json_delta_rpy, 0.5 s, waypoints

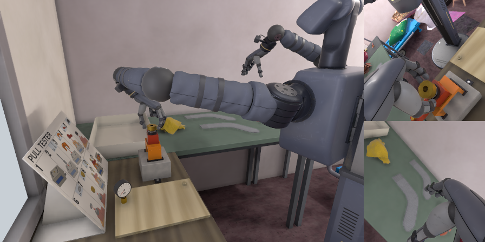R 500 -169 366, 0 0 -100, 100 0 0, 96, tips 15 -12 123, 21 106 124, 4 106 125, -13 107 122, -28 104 102. L 476 425 205, -1 0 -100, 59 81 0, 43, tips 16 -17 124, 24 -76 125, 6 -75 125, -10 -41 62, -21 -39 57. Base. Camera -293 768 505, 80 -51 -32, -54 -84 -1

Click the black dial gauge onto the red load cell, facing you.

{"right": {"position": {"x": 0.0, "y": -0.1, "z": 0.0}}, "left": {"position": {"x": -4.3, "y": 5.2, "z": 17.9}, "rotation": {"roll": 0.0, "pitch": 0.0, "yaw": 3.3}, "grip": 0.44, "thumb": {"thumb_x": -0.6, "thumb_y": -0.6, "thumb_z": 0.0}, "index": {"index_x": 0.0, "index_y": -0.1, "index_z": 0.0}, "middle": {"middle_x": 0.6, "middle_y": 0.0, "middle_z": 0.0}, "ring": {"ring_x": 0.0, "ring_y": 0.2, "ring_z": 2.5}, "little": {"little_x": -0.1, "little_y": -0.1, "little_z": 1.9}}}
